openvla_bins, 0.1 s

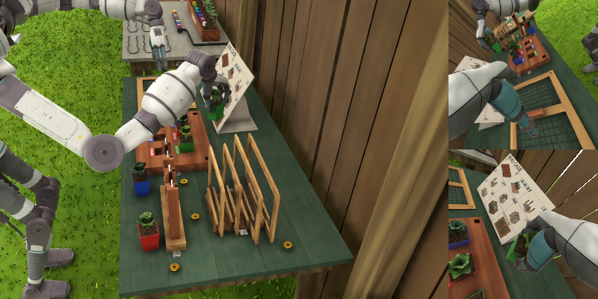R -34 -177 1541, -3 81 59, 61 -45 65, 49, tips 21 22 153, 34 91 154, 9 92 154. L -327 -431 1910, -3 82 58, -37 -54 75, 119, tips 22 14 152, 30 -130 154, 6 -130 154. Base. Camera 939, 3 -82 -58

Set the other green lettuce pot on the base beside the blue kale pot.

112 118 128 129 116 120 73 128 128 128 128 128 128 128 128 128 128 128 128 128 128 128 255 128 128 128 128 128 128 128 128 128 128 128 128
